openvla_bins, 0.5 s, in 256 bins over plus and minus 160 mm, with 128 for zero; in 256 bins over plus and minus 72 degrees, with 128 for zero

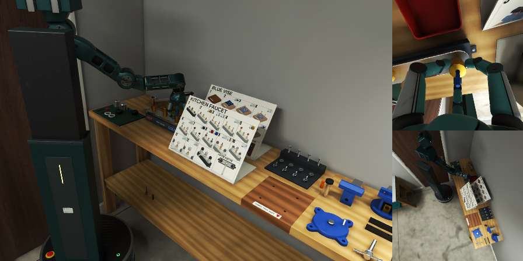R -109 -84 1687, -6 89 45, 6 45 -89, 35, tips 0 -25 151, 22 13 152, -23 13 152. Base. Camera 791, 5 -89 -45

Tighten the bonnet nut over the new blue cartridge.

128 128 128 127 146 137 26 128 134 126 120 123 125 137 122 124 128 128 128
